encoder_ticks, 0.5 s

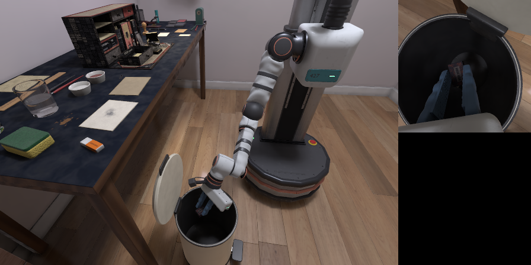R joints 20 17 49 -8 -45 -133, 492 -429 349, 39 -38 -84, -70 -71 -1, 28. Torso joints 423. Camera 881 -340 1073, -75 -15 -64, -16 99 -4
2275,2238,2607,1958,1539,534,28,423

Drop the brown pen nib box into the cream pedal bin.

2379,2212,2372,1906,1640,570,25,423
